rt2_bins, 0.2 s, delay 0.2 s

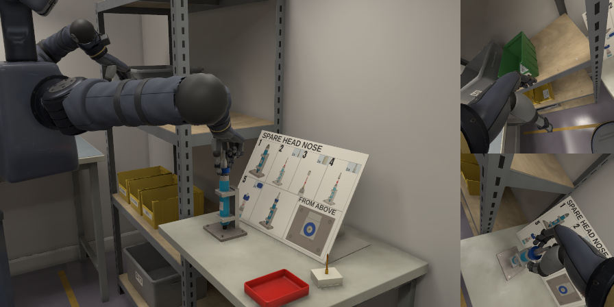R 467 -274 201, -1 0 -100, 93 38 -1, 41, tips 16 19 125, 24 74 125, 6 75 125, -10 40 66, -22 39 59. L 385 126 389, 0 0 -100, -100 0 0, 96, tips 15 12 123, 21 -106 124, 4 -106 125, -13 -107 122, -28 -104 102. Base. Camera -326 -1102 532, 68 69 -25, 71 -71 -1

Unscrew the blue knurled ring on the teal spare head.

0 128 128 128 128 129 54 147 128 128 128 128 128 128 128 128 128 128 128 128 128 128 128 128 128 128 128 128 128 0 128 128 128 128 128 128 128 128 128 128 128 128 128 128 128 128 128 128
